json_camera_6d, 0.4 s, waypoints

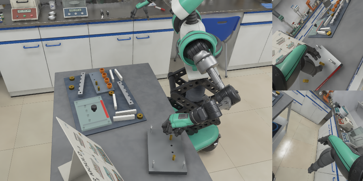R 30 -523 1716, -3 79 61, -100 -4 0, 96, tips 15 -12 123, 21 106 124, 4 106 125, -13 107 122, -28 104 102. L 159 185 1040, -19 78 60, 95 31 -10, 25, tips 15 -27 124, 24 -66 125, 6 -66 125, -10 -40 66, -22 -39 59. Base. Camera 844, 3 -79 -61
{"right": {"position": [0.030, -0.523, 1.716], "rotation": [-0.024, 0.613, -0.790, -0.999, -0.036, 0.003], "gripper": 0.096, "thumb": [0.015, -0.012, 0.123], "index": [0.021, 0.106, 0.124], "middle": [0.004, 0.106, 0.125], "ring": [-0.013, 0.107, 0.122], "little": [-0.028, 0.104, 0.102]}, "left": {"position": [0.159, 0.185, 1.040], "rotation": [0.262, -0.547, 0.795, 0.947, 0.307, -0.101], "gripper": 0.025, "thumb": [0.015, -0.027, 0.124], "index": [0.024, -0.066, 0.125], "middle": [0.006, -0.066, 0.125], "ring": [-0.010, -0.040, 0.066], "little": [-0.022, -0.039, 0.059]}, "base": [0.000, 0.000, 0.000]}

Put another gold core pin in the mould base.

{"right": {"position": [0.030, -0.524, 1.716], "rotation": [-0.024, 0.613, -0.790, -0.999, -0.036, 0.003], "gripper": 0.096, "thumb": [0.015, -0.012, 0.123], "index": [0.021, 0.106, 0.124], "middle": [0.004, 0.106, 0.125], "ring": [-0.013, 0.107, 0.122], "little": [-0.028, 0.104, 0.102]}, "left": {"position": [0.064, 0.098, 1.098], "rotation": [0.237, -0.561, 0.793, 0.956, 0.279, -0.088], "gripper": 0.025, "thumb": [0.015, -0.027, 0.124], "index": [0.024, -0.067, 0.125], "middle": [0.006, -0.066, 0.125], "ring": [-0.010, -0.041, 0.066], "little": [-0.021, -0.039, 0.059]}, "base": [0.000, 0.000, 0.000]}
